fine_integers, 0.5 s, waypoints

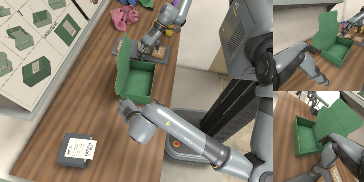R 425 -141 127, 3 -2 -100, 72 69 0, 96, tips 17 -13 122, 29 106 123, 6 107 124, -13 40 67. L 458 221 146, -23 -43 -87, -84 54 -5, 96, tips 16 12 122, 29 -104 124, 6 -107 125, -13 -40 67. Base. Camera 424 581 808, 5 -56 -83, -99 -11 2
42459,-14128,12726,12134,28574,-171,9600,1679,-1294,12172,2907,10614,12342,560,10656,12429,-1310,4019,6680,45752,22091,14607,12742,-23681,3942,9600,1641,1241,12169,2883,-10376,12426,560,-10713,12470,-1311,-4025,6665,0,0,0

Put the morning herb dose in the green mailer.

40984,-18733,12832,16210,26383,-290,9600,1692,-1301,12171,2865,10601,12348,560,10679,12426,-1313,4018,6600,45966,22774,14893,13886,-22657,4497,9600,1652,1263,12161,2877,-10622,12331,560,-10666,12457,-1353,-4080,6642,-3,1,3
